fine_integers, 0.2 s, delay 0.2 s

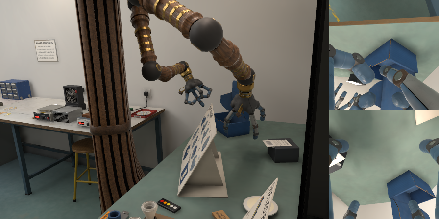R 561 -234 149, 14 35 -93, -17 93 33, 178, tips 0 -99 179, 100 0 179, 0 98 179, -99 0 179. L 455 215 149, 35 -45 -82, 0 88 -48, 15, tips 0 1 179, 34 0 132, 0 -34 132, -34 0 132. Base. Camera 36 -1544 629, 9 96 -27, 99 -11 -5
56142,-23385,14885,-2170,29209,5161,17793,0,-9943,17868,9958,41,17907,-41,9809,17879,-9939,30,17886,45467,21523,14875,-1227,27049,-6848,1488,0,52,17881,3404,12,13183,38,-3396,13168,-3419,-6,13211,0,0,0

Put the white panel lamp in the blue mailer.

54520,-33425,14670,-2180,29794,4009,15578,0,-8891,17893,8255,41,17903,-42,8645,17876,-8146,30,17884,45467,21526,14872,-1228,27053,-6841,1484,0,29,17868,3373,12,13140,64,-3363,13148,-3431,-6,13203,0,0,0
